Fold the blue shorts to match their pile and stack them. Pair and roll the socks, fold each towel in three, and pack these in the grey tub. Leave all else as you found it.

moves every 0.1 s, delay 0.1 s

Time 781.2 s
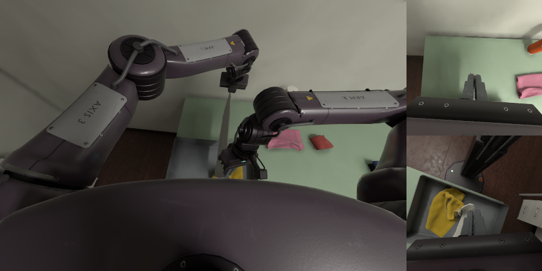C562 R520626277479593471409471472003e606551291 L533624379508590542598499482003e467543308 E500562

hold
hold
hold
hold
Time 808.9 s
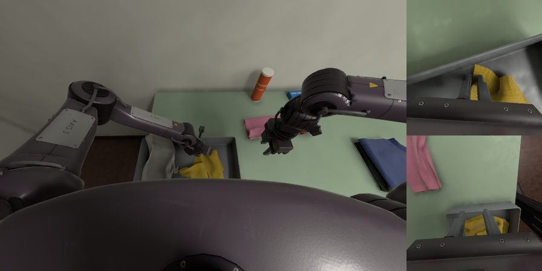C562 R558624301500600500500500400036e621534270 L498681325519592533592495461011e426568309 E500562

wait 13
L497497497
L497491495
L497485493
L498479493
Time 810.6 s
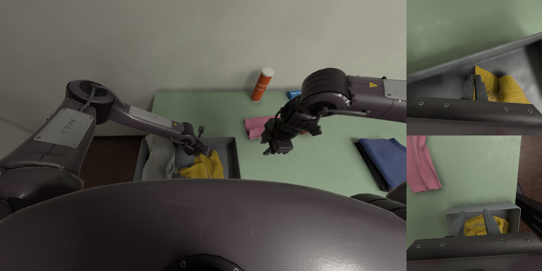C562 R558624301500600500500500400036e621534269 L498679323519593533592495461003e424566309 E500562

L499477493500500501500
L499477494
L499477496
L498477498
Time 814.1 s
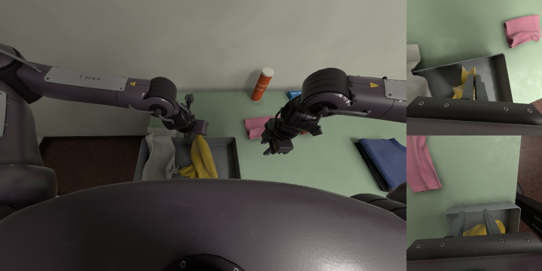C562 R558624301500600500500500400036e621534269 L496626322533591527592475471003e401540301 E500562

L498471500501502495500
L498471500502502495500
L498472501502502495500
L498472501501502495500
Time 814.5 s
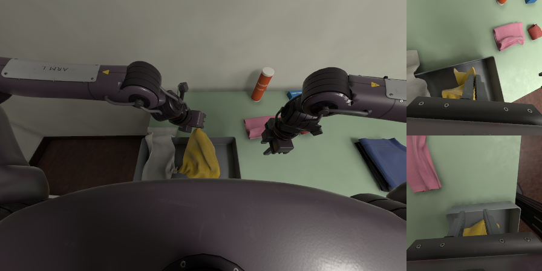C562 R558624301500600500500500400036e621534269 L495613323540587528589469468003e394536295 E500562

L498472501501502494500
L498473501501502494500
L498478500501501496500
L498485499501501497500
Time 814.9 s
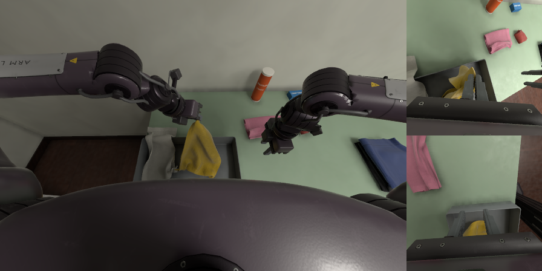C562 R559624301500600500500500400036e621534269 L495601324548583528586463465003e389534290 E500562

L499492499
hold
hold
hold
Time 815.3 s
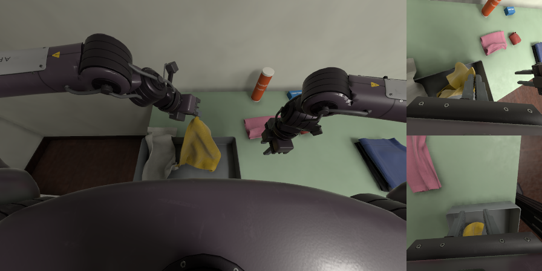C562 R559624301500600500500500400036e621534269 L494599324550582529585461464003e387534289 E500562

hold
hold
L500500498
hold
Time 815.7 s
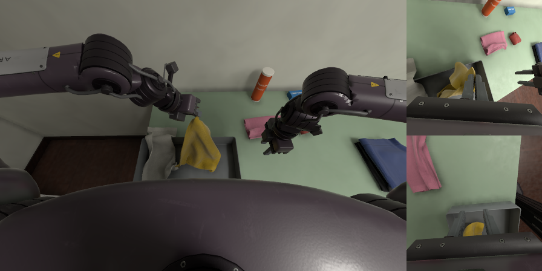C562 R559624301500600500500500400036e621534269 L494599324549582529585461464003e388534289 E500562

hold
hold
hold
hold
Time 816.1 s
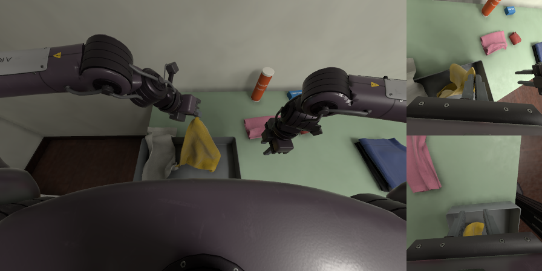C562 R558624301500600500500500400036e621534269 L494599324549582528585461464003e388534289 E500562

hold
hold
hold
hold
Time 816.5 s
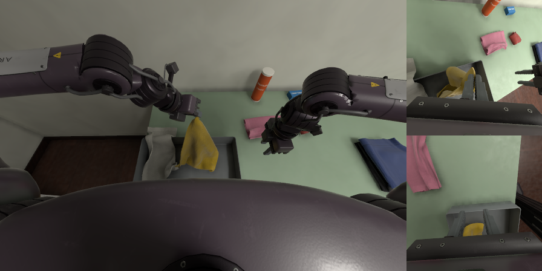C562 R559624301500600500500500400036e621534269 L494599324549582529585461464003e388534289 E500562

hold
hold
hold
hold
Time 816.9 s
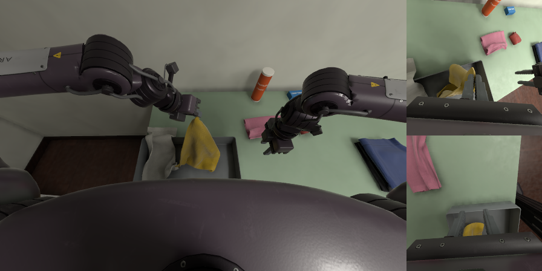C562 R559624301500600500500500400036e621534269 L494599324549582529585461464003e388534289 E500562

hold
hold
hold
hold
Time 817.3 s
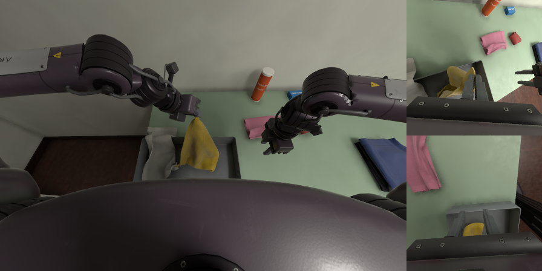C562 R559624301500600500500500400036e621534269 L494599324549582529585461464003e388534289 E500562

hold
hold
hold
hold
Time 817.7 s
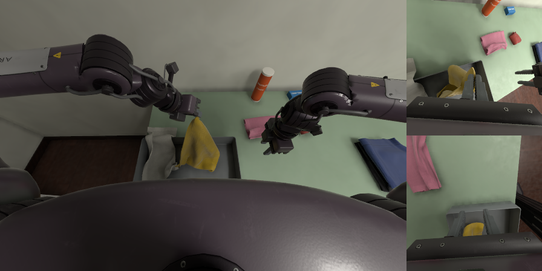C562 R559624301500600500500500400036e621534269 L494599324549582529585461464003e388534289 E500562

hold
hold
hold
hold
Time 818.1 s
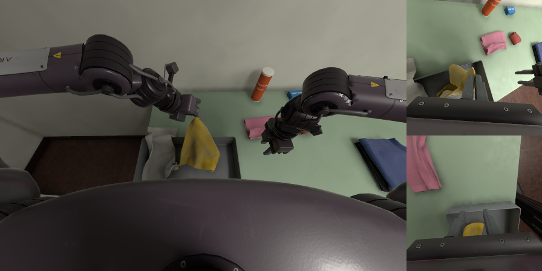C562 R559624301500600500500500400036e621534269 L494599324549582529585461464003e388534289 E500562

hold
hold
hold
hold
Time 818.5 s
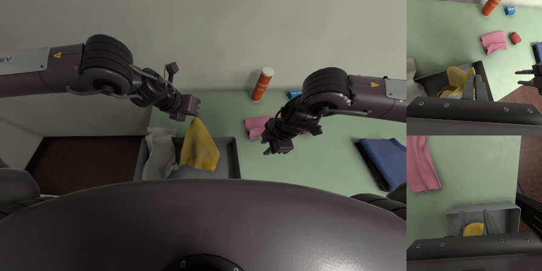C562 R558624301500600500500500400036e621534269 L494599324549582529585461464003e388534289 E500562

hold
hold
hold
hold
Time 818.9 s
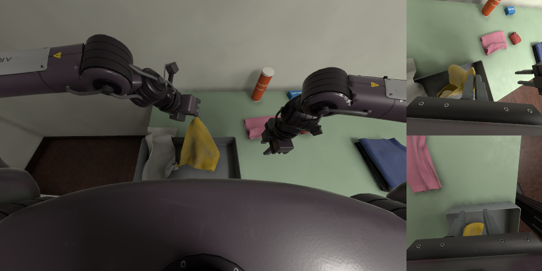C562 R558624301500600500500500400036e621534269 L494599324549582529585461464003e388534289 E500562

hold
R500497499e498493502 L500496499e501494501
R500490499e498487502 L500490499e501487501
R499482499e499481502 L500482498e501482501
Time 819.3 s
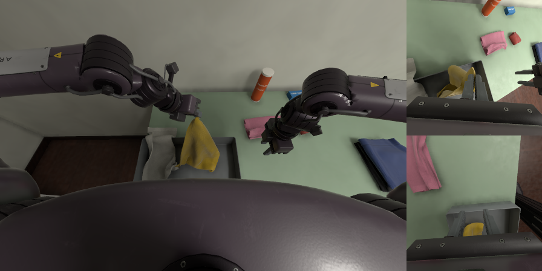C562 R559624301500600500500500400036e621533269 L495599324549582529585461464003e388533289 E500562

R499476498e499477502 L499476498e501479500
R499473498e499476501 L499473498e500476500
R500473499e499476501 L499473499e501476500
R500477499e499477502 L500476499e501478501
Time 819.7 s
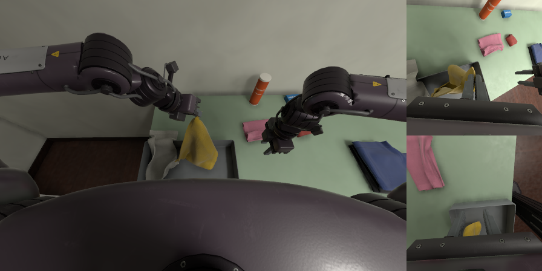C562 R559623301500600500500500400036e621533269 L494598324549582529585461464003e388533289 E500562

R500483499e498479503 L500483499e501481502
R499492499 L500492499
hold
hold
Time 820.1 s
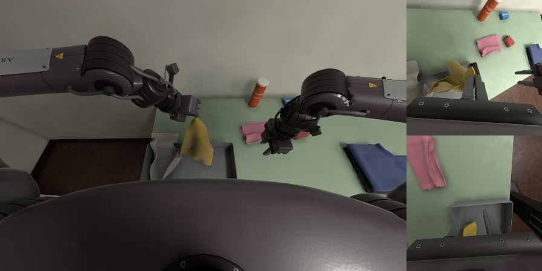C562 R558624301500600500500500400036e621533270 L495599324549582528585461464003e388534289 E500562

hold
L499498498
hold
hold
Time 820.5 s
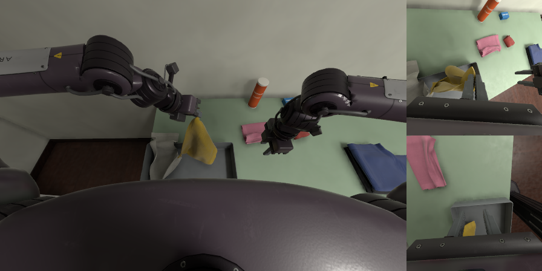C562 R558624301500600500500500400036e621533269 L495599323549582529585461464003e388533289 E500562

R500499499
hold
hold
R502501500500500501534 L498499497501504500500
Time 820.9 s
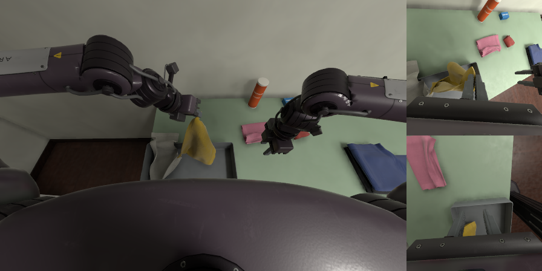C562 R559624301500600500500500400036e621533269 L495599324549582529585461464003e388533289 E500562

R504503501500500503500 L496499495502508501500
R505505501500500504500 L494499494503511502500
R506506502500500505500 L493499493505514502500
R506507503500500506500 L493500493505515502500
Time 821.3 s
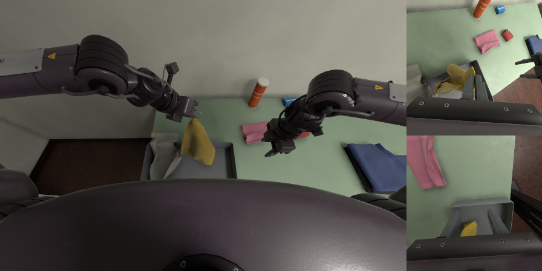C562 R561626302494600500500500400069e624537264 L492599322552582525579466449003e385534286 E500562

R505507504500500507500 L493500493505515501500
R503508504500500507500 L493499493505515501500
R503509503501500507500 L493499493506515501500
R502509503501500507500 L493499493506515501500
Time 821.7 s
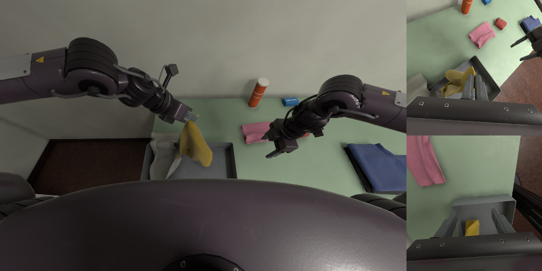C562 R563630305483599500501500400070e627542257 L490599319555581519566472430003e381536281 E500562

R502508503500500507500 L493500493505515501500
R501508504500500507500 L493500493505514501500
R499509504500500507500 L493499494506514501500
R498510503500500508500e502509496 L493499494506514500500
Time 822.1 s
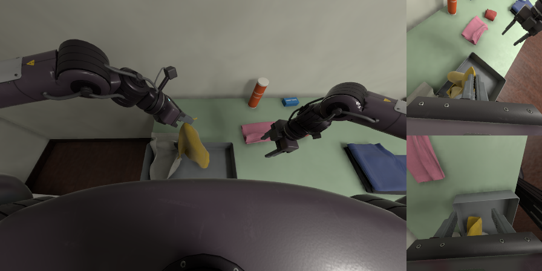C562 R563634307473596500501500400070e628544253 L487599317557581513549479415003e378537278 E500562

R498509503500500509500 L493500493506514500500
R498510503500500509500 L493500492506514500500e496499492
R496510504501500509500 L494500492506515499500
R495510504501500509500 L494500493506515499500
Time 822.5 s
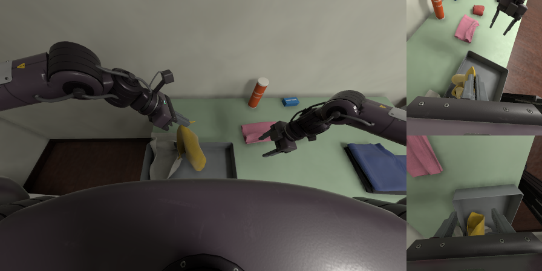C562 R562639309460591500501500400070e628547251 L484599314560579508529488405003e376537273 E500562

R494511503500500509500 L493500493506514499500
R493511503500500509500 L493500494507514498500
R493511503500500509500 L494500494507514498500
R494509502500500508500 L495500494505511498500
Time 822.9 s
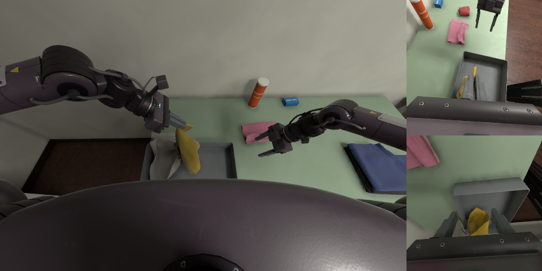C562 R560644311447585499501500400070e628548253 L482599312563577503508497400003e374539270 E500562

R496506502500501506500 L497500495503508499500
R497502501 L499500497502504499500
hold
L499499499
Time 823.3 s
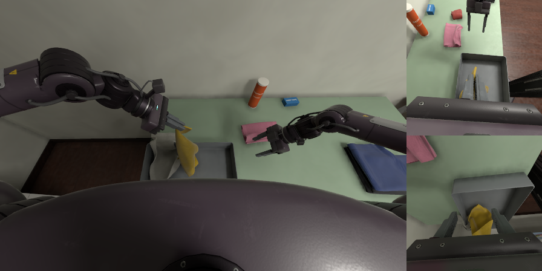C562 R559646311443582500500500400070e627549254 L481600311564576500501500400003e373540268 E500562

hold
hold
hold
hold
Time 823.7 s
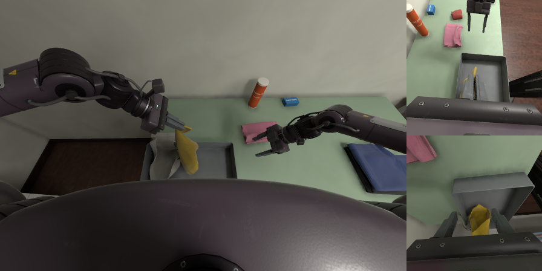C562 R559646311443582500500500400070e628549254 L481600311564576500501500400003e373540268 E500562

hold
hold
hold
hold
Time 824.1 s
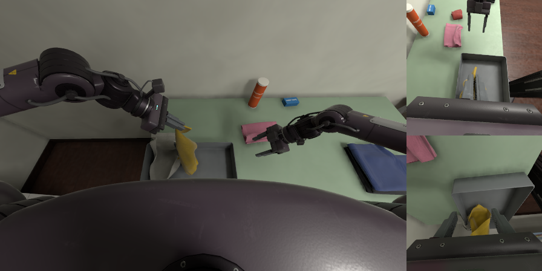C562 R559646311443582500500500400070e628549254 L481600311564576500501500400003e373540268 E500562

hold
hold
hold
hold
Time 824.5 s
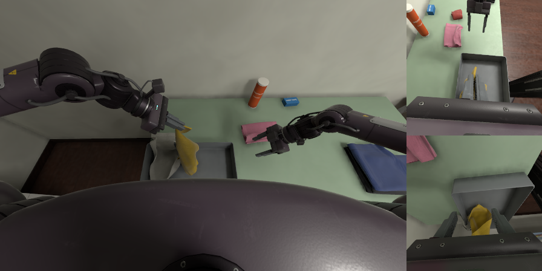C562 R559646311443582500500500400070e628549254 L481600311564576500501500400003e373540268 E500562

hold
hold
hold
hold
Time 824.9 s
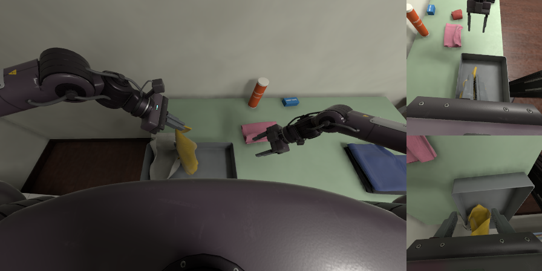C562 R559646311443582500500500400070e628549254 L481600311564576500501500400003e373540268 E500562

hold
hold
hold
hold
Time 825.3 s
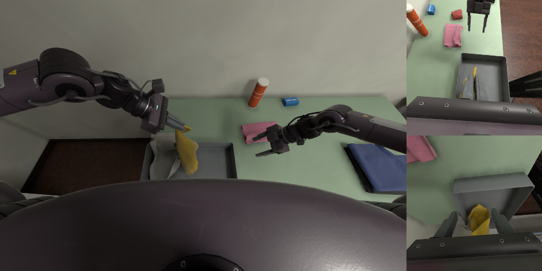C562 R559646311443582500500500400070e628549254 L481600311564576500501500400003e373540268 E500562

hold
hold
hold
R499499499501500501520
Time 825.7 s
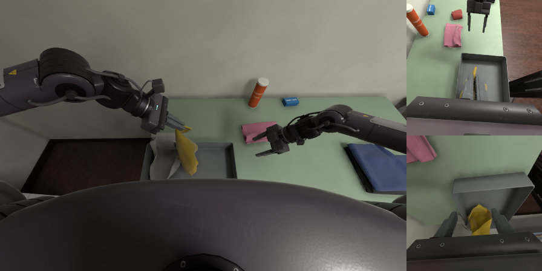C562 R559646311443582500500500400070e628549254 L481600311564576500501500400003e373540268 E500562

R496498499500500504500
R492497499500500507500
R488496501500500511500
R485496501500500514500
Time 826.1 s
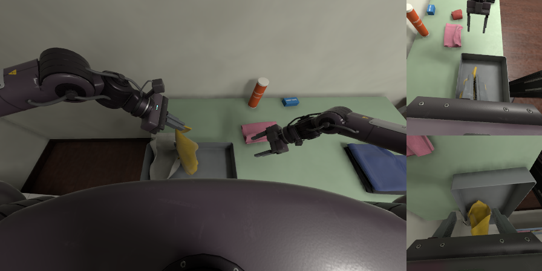C562 R555645312435576500500500400088e628549254 L481600311564576500501500400003e373540268 E500562

R484495501500500515500
R484495501500500515500
R484495501500500515500
R484495501500500515500
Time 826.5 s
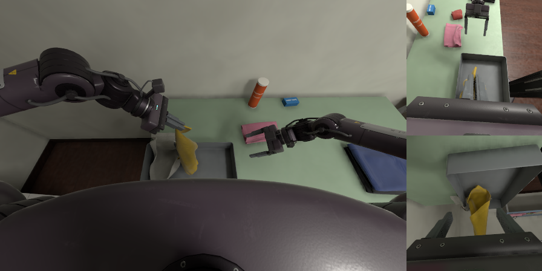C562 R548643313419559499501500400090e627551256 L481600311564576500501500400003e373540268 E500562

R483494501500500515500
R484495501500500515500
R488496500501500512500
R492497499501500508500
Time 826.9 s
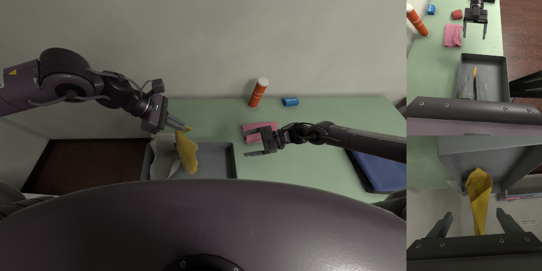C562 R542641313409540499501500400090e626554260 L481600311564576500501500400003e373540268 E500562

R496498499
R498499498500500501500
hold
hold
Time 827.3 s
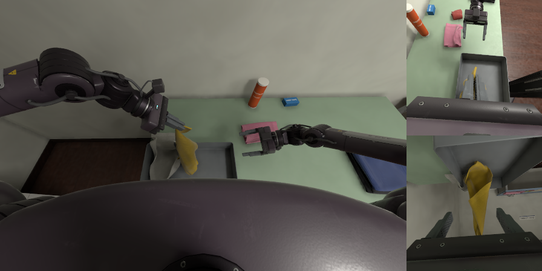C562 R541641313407537499501501400090e625555261 L481600311564576500501500400003e373540268 E500562

hold
hold
hold
Re500505498
hold
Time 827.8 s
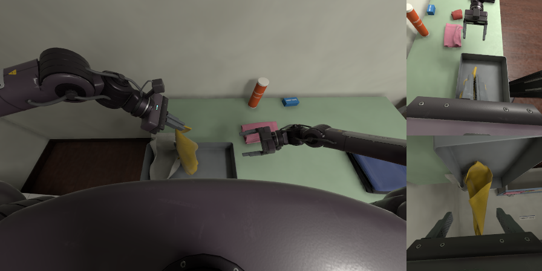C562 R541641314407537499501501400090e625556260 L481600311564576500501500400003e373540268 E500562

Re500506497
hold
R499499500500500500460e500506497
R496497504500497498460
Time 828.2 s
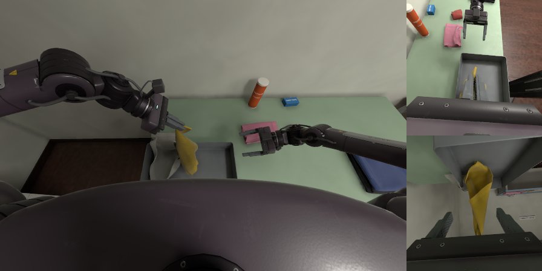C562 R541641314407537499501501400090e626558258 L481599311564576500501500400003e373540268 E500562

R493495507500493496460
R488493513501488495500
R485493516502486494500
R483492516502485493469 L499500499500501500500
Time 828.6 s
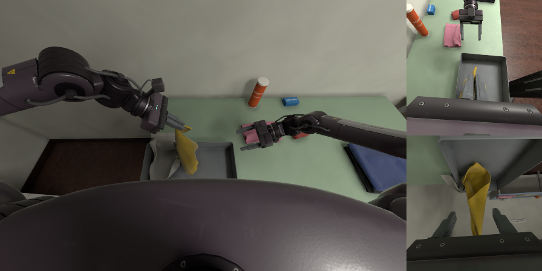C562 R536638319411544486517501401060e622558269 L481599311564576500501500400003e373540268 E500562

R484492514502485493500
R484492513502485493500
R484492512502485494500
R483493511502485495500
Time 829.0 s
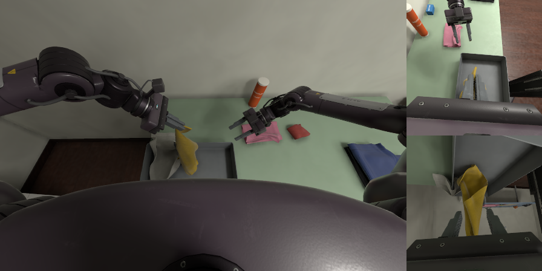C562 R530635325421553468539501408044e612554285 L481599311564577500500500400003e373540268 E500562

R483494510502485495500
R483496507502485495500
R483497505503485495500
R482497503503485496500
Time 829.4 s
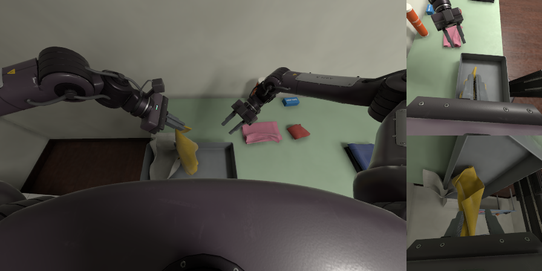C562 R522633329435559453559500419044e597549299 L481599311564577500500500400003e373540268 E500562

R482497501502486497500
R482499499502486497500
R482499498502486497500
R482499498503486497500
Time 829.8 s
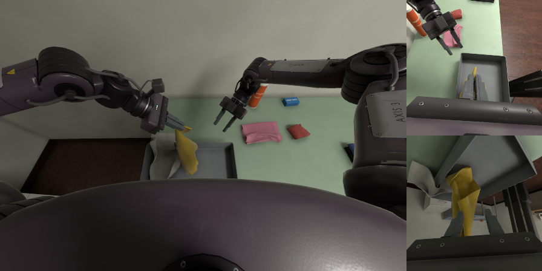C562 R514633330449563442575499434044e581544308 L481599310564576500500500400003e374540268 E500562

R482500499504485497500
R482500498504485497500
R481499498504485498500
R481500497504485498500
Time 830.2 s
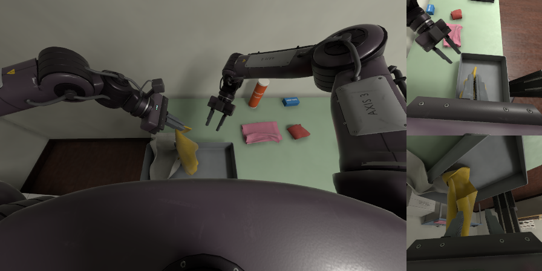C562 R506633330466569436588499453044e562540312 L481599310564576500500500400003e374540268 E500562

R481500498504485498500
R480500498505484499500
R480501497505484499500
R480501497505484499500
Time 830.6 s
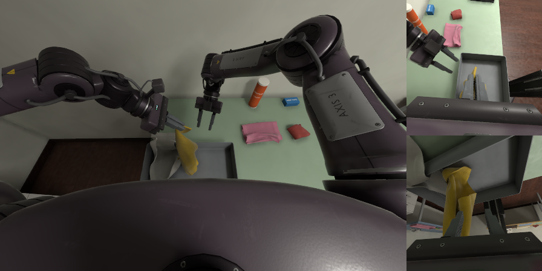C562 R497633330484574434597499475044e544538311 L481599310564576500500500400003e374540268 E500562

R481500497505485500500
R486501498504488500500e463511491
R491500496503492500500e466520491
R494499495501496501500
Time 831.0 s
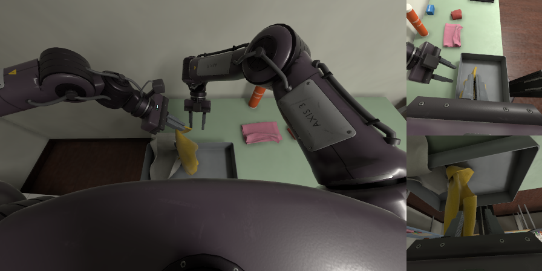C562 R490635329496578437600500493044e529542308 L481600311564576500500500400003e374540268 E500562

hold
hold
hold
hold
